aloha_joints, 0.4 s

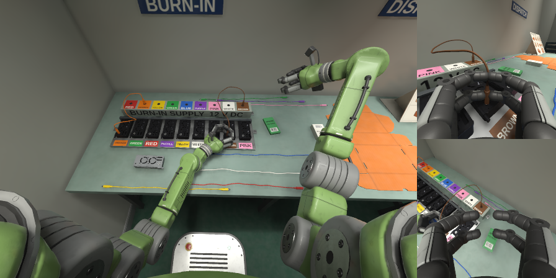R joints 24 14 73 38 78 -114 77, 671 -288 297, 61 44 -66, 63 -78 6, 20, tips 19 -18 131, 18 18 130, -18 18 131, -18 -18 130. L joints -19 -1 10 77 107 -27 -4, 604 -87 71, 74 -67 0, -67 -74 0, 0, tips 18 7 130, 18 -4 130, -18 -9 129, -18 11 129. Torso joints 674. Base. Camera 100 2 710, 57 1 -82, 2 -100 0
[-0.330, -0.025, 0.175, 1.343, 1.860, -0.475, -0.067, 0.00, 0.018, 0.007, 0.130, 0.018, -0.004, 0.130, -0.018, -0.009, 0.129, -0.018, 0.011, 0.129, 0.427, 0.238, 1.267, 0.657, 1.368, -1.992, 1.338, 0.16, 0.019, -0.018, 0.131, 0.018, 0.018, 0.130, -0.018, 0.018, 0.131, -0.018, -0.018, 0.130, 0.674, 0.000, 0.000, 0.000]

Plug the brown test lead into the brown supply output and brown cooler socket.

[-0.328, -0.066, 0.226, 1.361, 1.757, -0.472, 0.041, 0.00, 0.018, 0.008, 0.127, 0.018, -0.003, 0.125, -0.018, -0.004, 0.125, -0.018, 0.005, 0.126, 0.482, 0.156, 1.399, 0.599, 1.489, -2.330, 1.283, 0.16, 0.019, -0.019, 0.131, 0.018, 0.018, 0.130, -0.018, 0.018, 0.131, -0.018, -0.018, 0.130, 0.673, 0.000, 0.000, 0.000]
